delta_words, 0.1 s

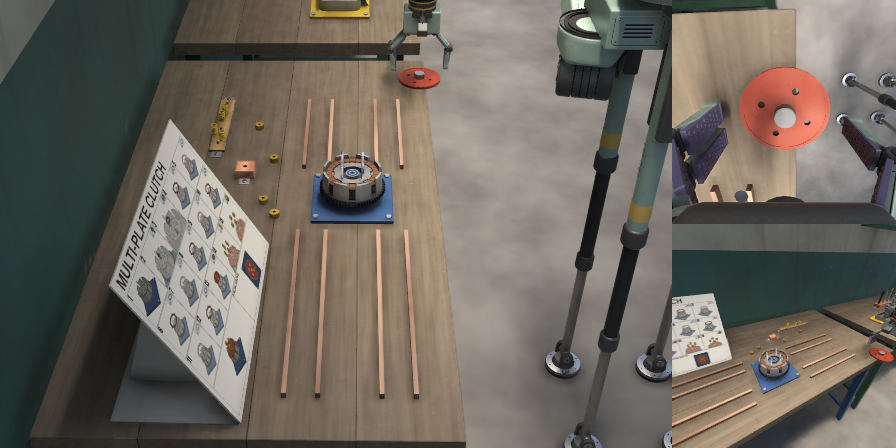R 189 1016 1973, 0 100 0, 100 0 -6, 111. Base. Camera 1052, -1 60 80, 100 1 0

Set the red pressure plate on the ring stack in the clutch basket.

R left 1 down 10 near 1 tipaway 0 B500500500
